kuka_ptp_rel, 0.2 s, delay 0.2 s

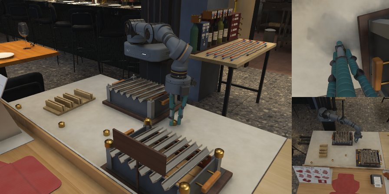R joints -32 -32 78 28 -28 86 9, 446 548 18, 6 0 -100, 51 -86 3, 25. Torso joints 723. Base. Camera 1200 1071 544, -67 -61 -41, -67 74 0

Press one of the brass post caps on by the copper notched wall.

PTP_REL {A1 0.80, A2 -1.14, A3 -5.40, A4 2.64, A5 -1.24, A6 3.27, A7 -2.12}
GRIP(16.2)
